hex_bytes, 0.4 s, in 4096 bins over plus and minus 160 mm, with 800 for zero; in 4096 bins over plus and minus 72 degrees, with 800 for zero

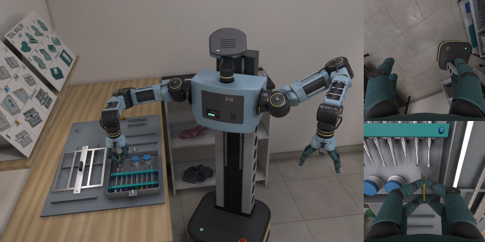R -337 928 1259, -1 99 11, -100 0 -10, 0, tips 19 -6 130, 19 6 130, -19 6 130, -19 -7 130. L 473 869 1076, 0 100 0, -91 0 42, 112, tips 19 66 131, 19 -66 131, -19 -66 131, -19 66 131. Base. Camera 980, -3 51 86, 100 6 0

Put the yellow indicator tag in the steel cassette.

81780281B801809800FFF800800800800800800800800800800800800800800800800800800000800800800800800800800800800800800800800800800
